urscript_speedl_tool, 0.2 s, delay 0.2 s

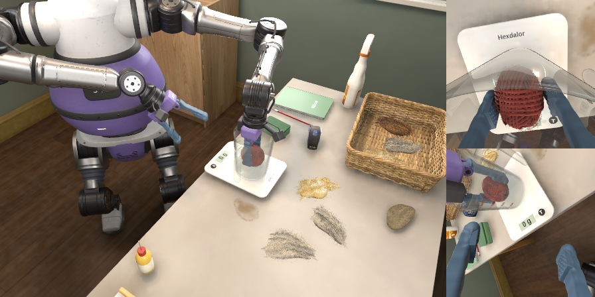R -95 583 745, 69 73 0, -73 69 -6, 100. L 87 658 713, 0 100 0, -45 0 -89, 54. Camera 741, 0 67 75, 100 0 0

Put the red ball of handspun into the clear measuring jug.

speedl(in_tool([0.000, 0.000, 0.000, 0.00, 0.00, 0.00]), a=5) # right
rq_move(0) # right
speedl(in_tool([0.000, 0.000, -0.032, 0.00, 0.00, 0.00]), a=5) # left
rq_move(79) # left
